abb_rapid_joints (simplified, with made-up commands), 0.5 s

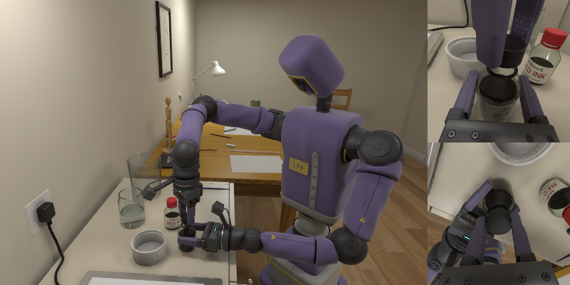R joints -63 146 59 86 108 -73 -131, 426 -145 905, 0 -1 -100, -7 -100 1, 29. L joints 41 9 -65 80 -35 -5 -110, 428 -149 849, 58 -81 -7, -81 -58 0, 49. Torso joints 304. Camera 770 337 1323, -63 -70 -34, -75 67 2
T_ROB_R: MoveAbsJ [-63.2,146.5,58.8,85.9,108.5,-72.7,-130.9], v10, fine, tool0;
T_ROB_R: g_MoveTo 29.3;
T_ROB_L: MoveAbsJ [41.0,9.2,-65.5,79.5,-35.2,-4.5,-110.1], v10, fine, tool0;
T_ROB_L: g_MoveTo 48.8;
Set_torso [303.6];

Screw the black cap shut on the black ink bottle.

T_ROB_R: MoveAbsJ [-65.3,146.1,60.6,85.5,106.8,-73.2,-123.2], v20, fine, tool0;
T_ROB_R: g_MoveTo 19.5;
T_ROB_L: MoveAbsJ [41.2,9.2,-65.6,79.6,-35.1,-4.6,-110.0], v10, fine, tool0;
T_ROB_L: g_MoveTo 38.8;
